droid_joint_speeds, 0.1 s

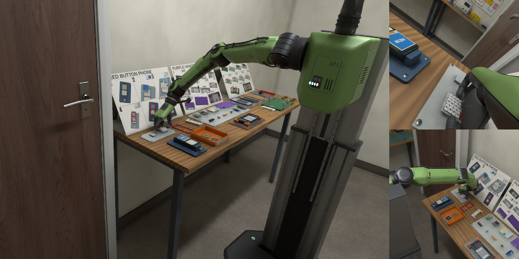R joints -54 76 55 39 72, 211 -657 11, 0 0 -100, 100 9 0, 27, tips 16 18 106, 16 76 108, 6 43 74, -10 40 66. Torso joints 736. Base. Camera 1046 276 584, -69 -60 -40, -68 72 10

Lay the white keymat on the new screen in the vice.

[-0.01, 0.01, 0.01, 0.00, 0.00, 0.77, 0.009, 0.043, 0.001, 0.010, -0.051, 0.000, 0.000, 0.000, 0.000, 0.000, 0.000, 0.000, 0.000, 0.000, 0.000, 0.00]
